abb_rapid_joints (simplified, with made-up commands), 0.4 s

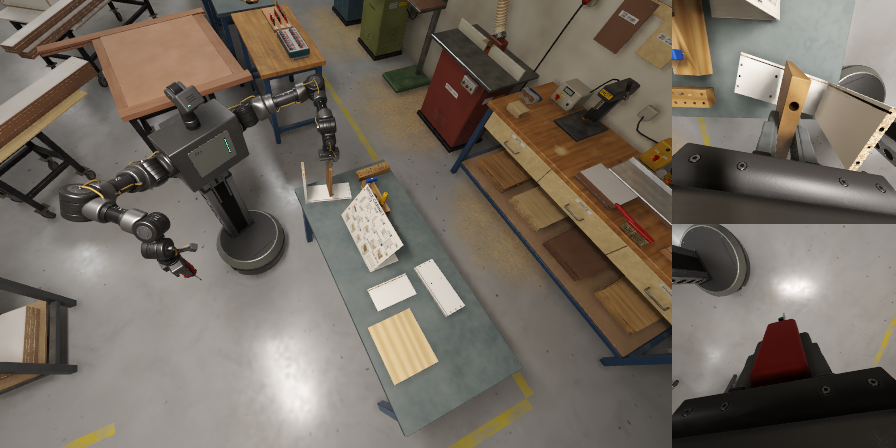R joints 144 40 -144 96 -74 38 -129, 505 -421 497, -1 1 -100, 99 -15 -1, 42. L joints 117 67 -126 110 -73 5 -85, 445 478 296, 5 -3 -100, -58 -82 0, 16. Torso joints 865. Base. Camera 1166 -321 1575, -30 37 -88, 74 67 4
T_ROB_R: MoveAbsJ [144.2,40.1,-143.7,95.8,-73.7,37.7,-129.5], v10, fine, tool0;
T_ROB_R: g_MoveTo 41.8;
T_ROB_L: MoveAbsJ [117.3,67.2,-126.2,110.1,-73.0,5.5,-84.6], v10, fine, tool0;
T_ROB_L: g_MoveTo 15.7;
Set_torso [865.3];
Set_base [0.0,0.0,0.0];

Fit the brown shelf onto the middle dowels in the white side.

T_ROB_R: MoveAbsJ [144.3,40.1,-143.7,95.9,-73.7,37.7,-129.5], v10, fine, tool0;
T_ROB_R: g_MoveTo 32.3;
T_ROB_L: MoveAbsJ [113.6,65.7,-130.1,102.1,-70.0,5.7,-95.3], v150, fine, tool0;
T_ROB_L: g_MoveTo 0.0;
Set_torso [866.3];
